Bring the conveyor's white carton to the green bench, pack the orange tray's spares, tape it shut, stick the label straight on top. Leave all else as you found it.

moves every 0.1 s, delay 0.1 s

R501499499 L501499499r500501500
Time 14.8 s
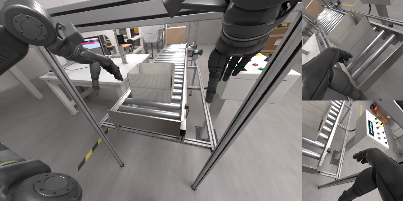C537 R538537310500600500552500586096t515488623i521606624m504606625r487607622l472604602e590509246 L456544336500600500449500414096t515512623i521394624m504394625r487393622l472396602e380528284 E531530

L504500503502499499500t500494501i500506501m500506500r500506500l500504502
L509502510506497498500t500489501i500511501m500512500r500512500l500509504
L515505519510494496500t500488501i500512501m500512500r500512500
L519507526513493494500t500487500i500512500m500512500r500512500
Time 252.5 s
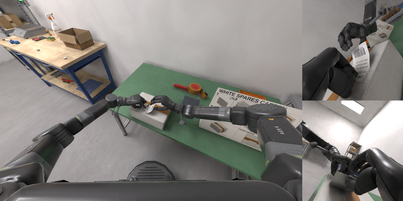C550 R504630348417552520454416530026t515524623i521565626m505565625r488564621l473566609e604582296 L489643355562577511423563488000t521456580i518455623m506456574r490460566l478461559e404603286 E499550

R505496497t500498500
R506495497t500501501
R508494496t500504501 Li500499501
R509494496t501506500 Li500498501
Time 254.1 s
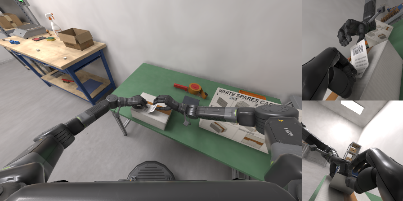C550 R508628346417552520454416530021t515530624i521565626m504565625r488566621l472567609e608579294 L491644354563577510424563488000t521456580i516448626m506456574r490460566l478461559e404603286 E499550

R497501500 L505503496
R498501500t501501500 L505504495i501508497
R499501500t500498501 L505504495i501508497
Rt500497501 L506505494
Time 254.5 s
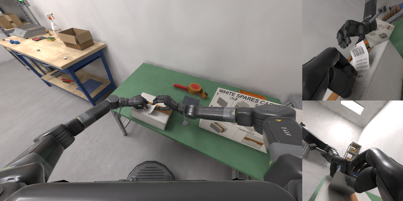C550 R507629347417552520454416530018t517533623i521565626m504565625r488566621l472567609e607580294 L492644354562577511424563487000t521456580i517453624m506456574r490460566l478461559e404604285 E499550

Rt499497501 L506505494i501507497
Rt499497501 L505506493
L503507494i501505498
R501498499t499498500 L502509495
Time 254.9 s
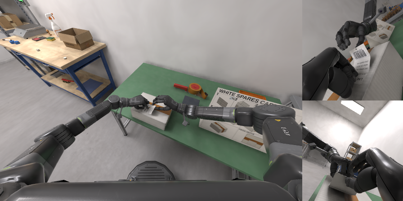C550 R507629347417552520454416530021t516529624i521565626m504565625r488566621l472567609e607580294 L494643353562577511424563487000t521456580i518456623m506456574r490460566l478461559e405604285 E499550

R502497498 L501510496i500504499
R503496498t499499500 Li500503499
R504496498
R504496498t500499500
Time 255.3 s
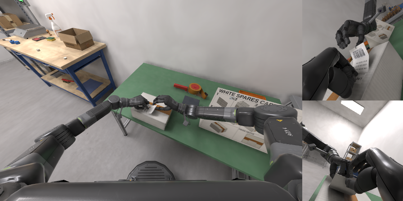C550 R508628347417552520454416530023t515527624i521565626m504565625r488566621l472567609e608579294 L494644354563577511424564487000t521456580i518455624m506456574r490460566l478461559e405604285 E499550

R505495498 Li500503499
R505494498
R505493498t501502500 Li500502499
R506493498t501505499 Li500502499
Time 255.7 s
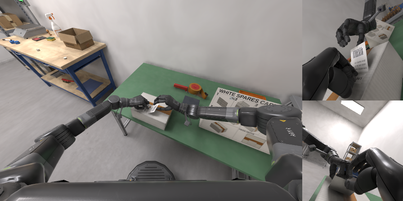C550 R509627346417552520454416530027t514523625i521565626m504565625r488566621l472567609e610579293 L494644353563577511424564487000t521456580i517454624m506456574r490460566l478461559e405604285 E499550

R507493497t501507499 Li500502499
R506494497t501505499
Rt500501500
R500499500 Li500502499
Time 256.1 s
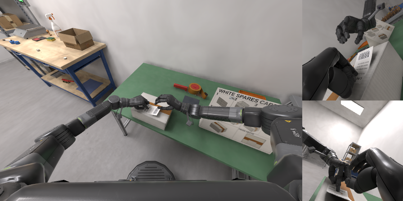C550 R511625345417552520454416530022t515529624i521565626m504565625r488566621l472567609e611577292 L494644353563577511424564487000t521456580i518454624m506456574r490460566l478461559e405604285 E499550

hold
hold
R506496497t500497500i500503500m500503500r500503500l500503500 L506507494
R513492494t500492500i500508500m500508500r500508500l500508500e510490494 L512505492
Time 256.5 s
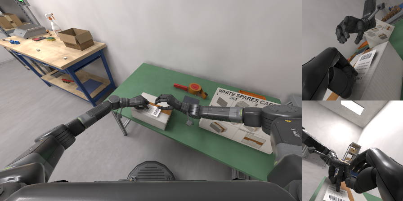C550 R511625345417552520454416530022t515528624i521565626m504565625r488566621l472568609e611577292 L494644353563577511424564487000t521456580i518454624m506456574r490460566l478461559e405604285 E499550

R521483491t500487500i500513500m500513500r500512500l500513500e517483489 L520504489
R524474488t500484500i500516500m500516500r500513500l500516500e522478484 L526504487e506502503
R526464487t500482500i500517500m500517500r500515501l500516499e525476478 L529504487
R525458487t500483500i500516500m500516500r500517500l500514497e525471476 L529505489
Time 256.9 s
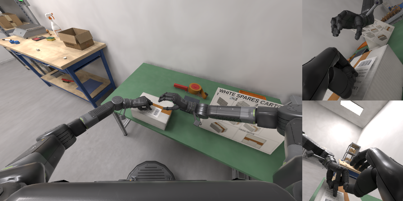C550 R519617341417552520454416530053t515513625i521581626m504581626r488580622l472584610e617571288 L501643351562578511424563487000t521457580i518456623m506456574r490460566l478461559e406604286 E499550

R525455488 L525505498i500499500
R524456489l500504498 L516504508i499498501
R520463490l500503499 L501504512i499496501
R515470493r500501500 L486504513
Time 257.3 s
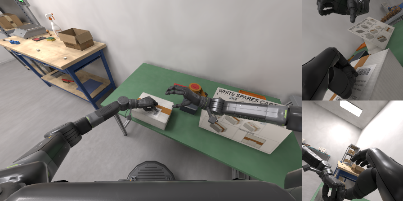C550 R528601337417552520454416530080t515499624i521594626m504594626r487594622l473593608e626561278 L508643351562578510423563487000t521456580i518456623m506456574r490460566l478461559e410605289 E499550

R508482496 L476504513i499496501
L473503513i499497501
L472503513i499497501
L472502512
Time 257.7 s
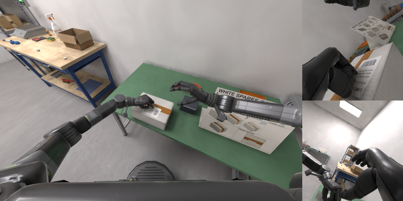C550 R531595336417552520454416530080t515499624i521594626m504594626r487595622l472595607e629557272 L500644356562578511424563487000t521456580i517449625m506456574r490460566l478461559e410604289 E499550

L473502508i500502499
L475501502i500502499e489495497
L479501491i500503499
L483501482i501506498
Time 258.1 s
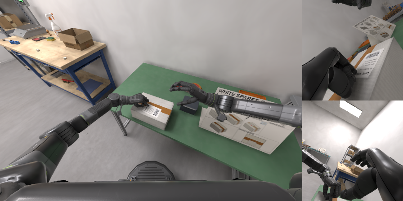C550 R531595336417552520455416530080t515499624i521594626m504594626r487595622l472595607e629557272 L491644358562578511424563487000t521456580i516447626m506456574r490460566l478461559e407603288 E499550

L489502476i501506498
L495502475
L506502479i500504498
L516502483
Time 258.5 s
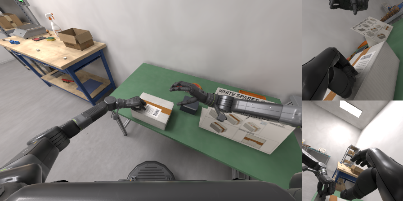C550 R531595336417552520454416530080t515499624i521594626m504594626r487595622l472595607e630557272 L489644350562578511424563487000t521456580i517452625m506456574r490460566l478461559e401603283 E499550

L523503485i500502499
L525504485i500502499e505503501
L526504485e506502502
L526503486e507503503
